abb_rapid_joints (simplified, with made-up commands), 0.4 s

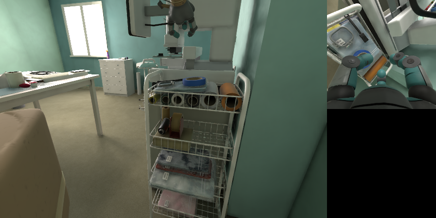R joints 67 35 113 18 49 28, 379 -681 1192, 47 -51 -72, -30 -86 41, 41, tips 0 -31 120, 27 15 119, -27 15 119. Torso joints 185. Camera -250 -277 1121, 84 -41 -36, -44 -90 0
MoveAbsJ [66.6,35.4,112.5,17.6,49.2,27.5], v10, fine, tool0;
g_MoveTo 40.7;
Set_thumb [0.0,-31.0,119.9];
Set_index [26.5,15.3,119.2];
Set_middle [-26.5,15.3,119.2];
Set_torso [185.4];

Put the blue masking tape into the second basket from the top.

MoveAbsJ [66.6,35.5,112.6,17.6,49.2,27.5], v150, fine, tool0;
g_MoveTo 40.8;
Set_index [27.0,15.3,119.4];
Set_middle [-27.0,15.3,119.4];
Set_torso [148.1];
